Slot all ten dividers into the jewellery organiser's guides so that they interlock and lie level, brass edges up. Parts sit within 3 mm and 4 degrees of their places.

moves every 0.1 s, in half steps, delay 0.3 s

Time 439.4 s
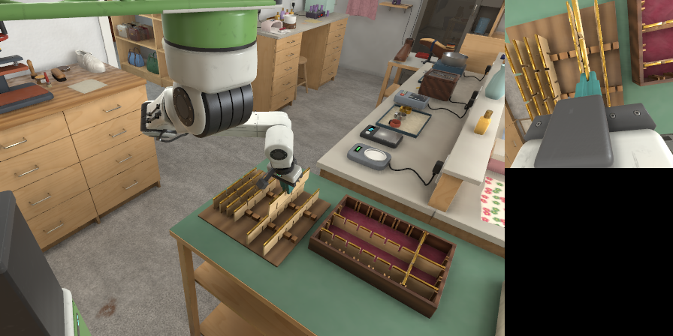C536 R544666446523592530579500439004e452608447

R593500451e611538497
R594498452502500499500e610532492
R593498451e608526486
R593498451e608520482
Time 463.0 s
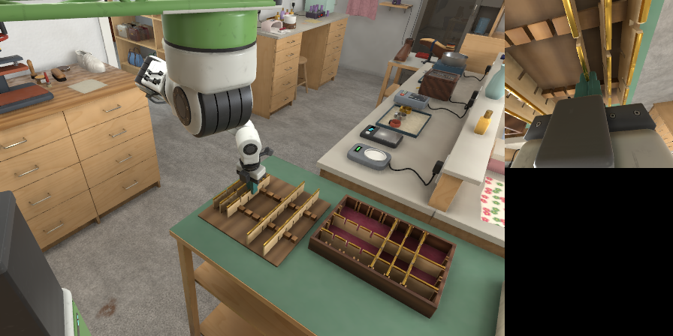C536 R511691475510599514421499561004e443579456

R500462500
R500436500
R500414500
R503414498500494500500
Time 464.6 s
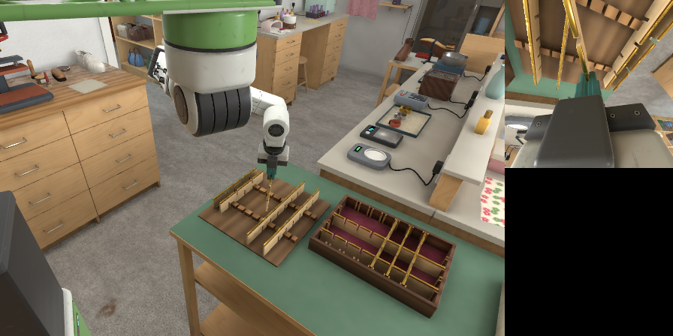C536 R528667465500599517400500505004e453575462

R540500476502460499500
R538500475502460499500
R538500475500460500500
R538498475500460500500
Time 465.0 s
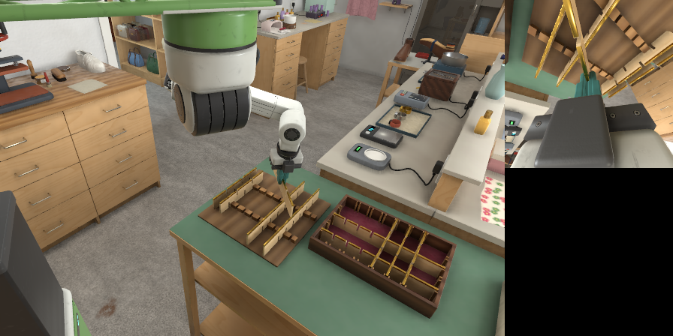C536 R537667459495598517404500472004e462582463

R538498475500462500500
R538500475500462500500
R540500474500460500500
R540500474500460500500
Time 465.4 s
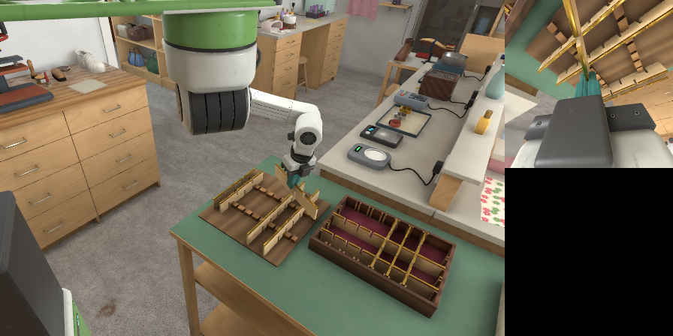C536 R545667454491598515414500449004e472589464

R540498474499460498500
R538500475500460497500
R538500475502460499500
R540500474500460500500
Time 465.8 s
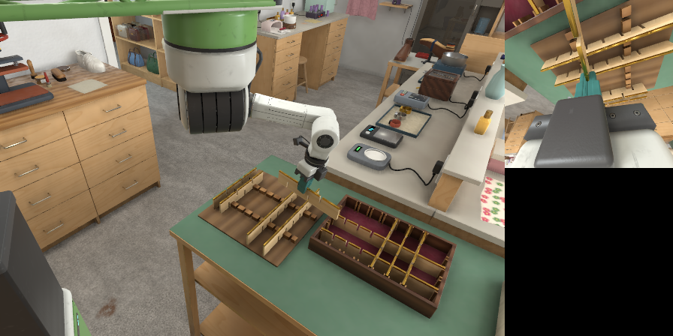C536 R553667449487598511433499426004e482596462

R540498474500460500500
R538498475500460500500e543518488
R538500475500460500500e543516488
R541500475500462500500
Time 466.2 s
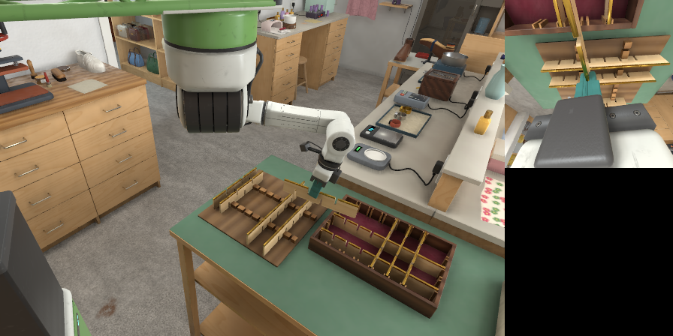C536 R563667443483598507461500408004e491602460

R542500472499462498500
R540498474500460497500
R540500474502460499500e541500492
R541500475500460500500e545488497
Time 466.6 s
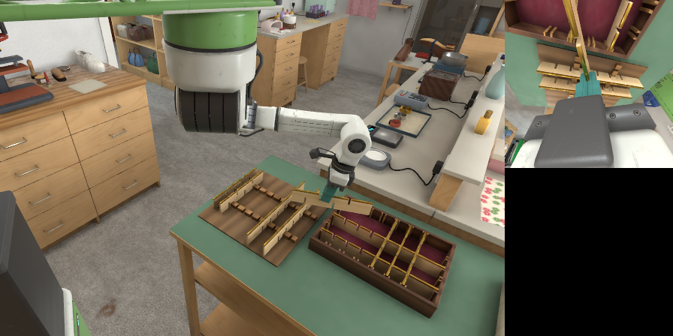C536 R571667437482598502489500401004e500606457

R541500475500460500500e540498491
R540498474499460498500e536510484
R540500474500462500500
R541498475500460500500
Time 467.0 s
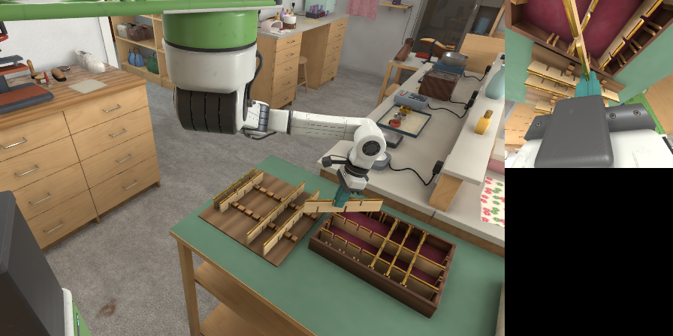C536 R579667432482598497515500401004e509606455

R540500474500460500500
R540500474500460497500
R543500474500460497500
R543502474500460500500
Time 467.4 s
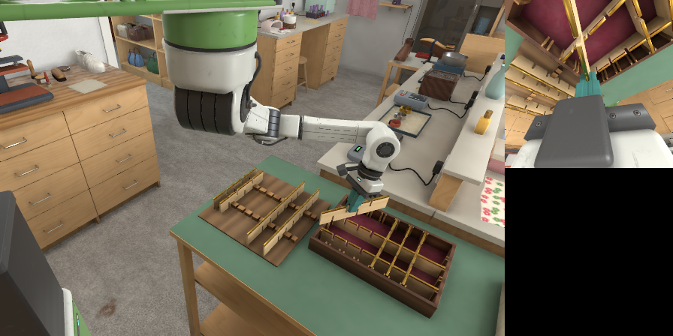C536 R587667427483598492543500410004e517609450

R541510475500462500500
R537518476499464498500
R530526481499470498500
R524528485502478499500e517506486
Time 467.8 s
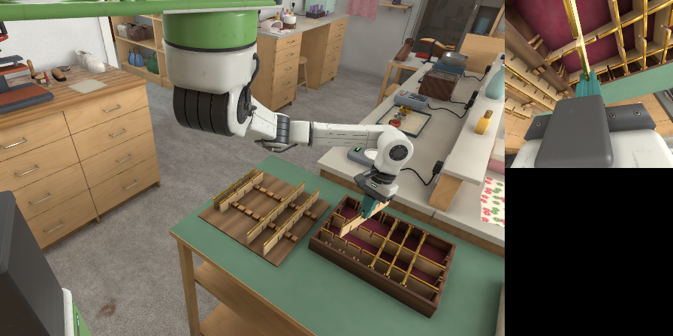C536 R597669421487598488569500428004e523611446

R516522491502486499500
R506514495
R502506499500498500500
hold
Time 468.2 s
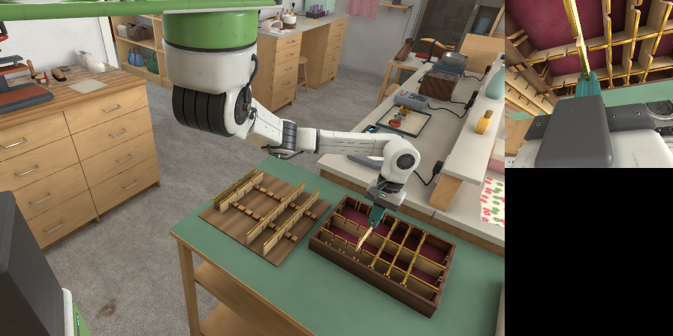C536 R602674418489598486579500439004e527613442

hold
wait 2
R499508498502500496500
R499518498505500494500
R499522498506500495500
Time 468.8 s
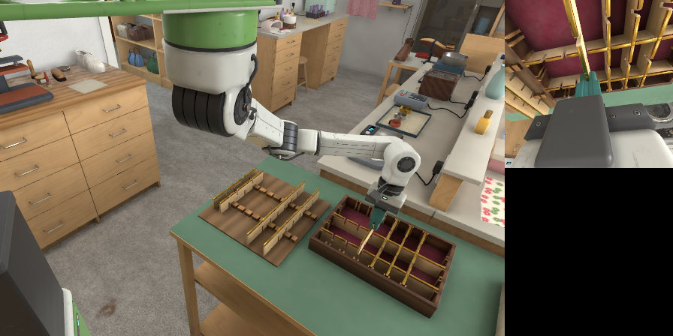C536 R602675418489598486580500439004e527613442

R499518498
R499514498
R498510497
R498512497498500501500
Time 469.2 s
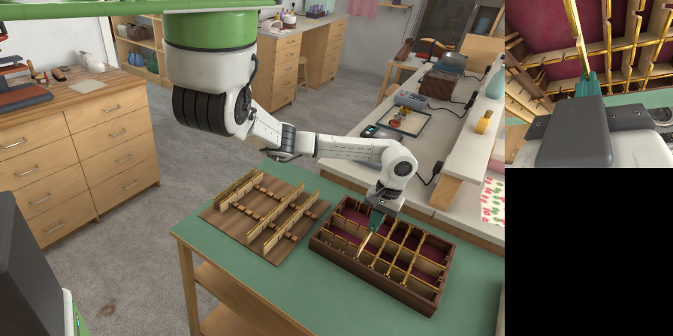C536 R602678418492599489580500439004e526615441

R499516498495500504500
R501520502494500505500
R501522502
R500524500
